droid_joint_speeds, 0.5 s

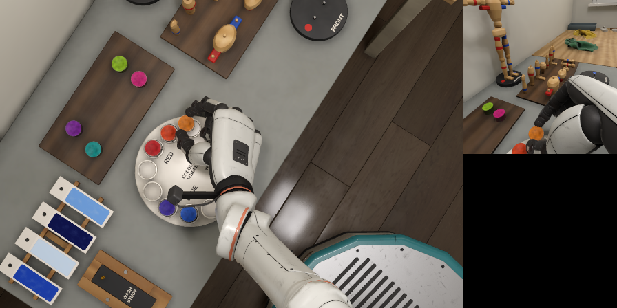R joints -1 37 118 62 -38 34, 720 -61 63, 57 19 -80, 35 -94 3, 12, tips 21 43 177, 22 90 178, 9 64 89, -14 60 80, -31 60 72. Torso joints 523. Base. Camera 559 -19 1357, 5 -4 -100, -72 -70 0

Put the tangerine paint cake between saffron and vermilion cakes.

[0.00, 0.01, 0.04, -0.04, -0.05, 0.09, 1.00, 0.000, 0.000, 0.000, 0.000, 0.000, 0.000, 0.000, 0.000, 0.000, 0.000, 0.000, 0.000, 0.000, 0.000, 0.000, 0.000, 0.000, 0.000, 0.000]
